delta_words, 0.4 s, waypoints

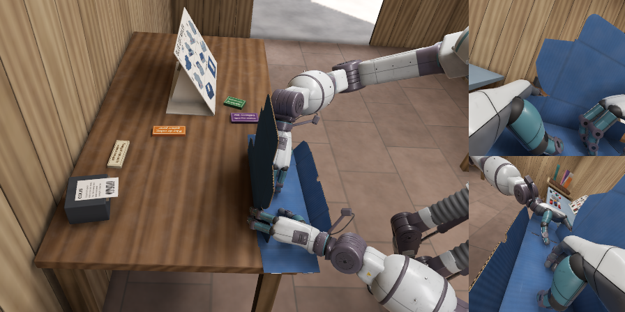R 199 870 854, 0 100 0, -26 0 -97, 54, tips 21 22 153, 30 96 154, 6 97 154. L 161 865 705, -40 46 79, 91 32 28, 78, tips 30 -10 154, 31 -111 155, 6 -108 155. Base. Camera 1673, 5 67 74, 100 -7 0

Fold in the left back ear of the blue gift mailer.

R right 4 down 10 cw 2 open 5t501498501i500502501m500502500 L left 3 down 16 away 4 tipaway 1 cw 2 open 9t479509497i498504500m500497499 B500500500
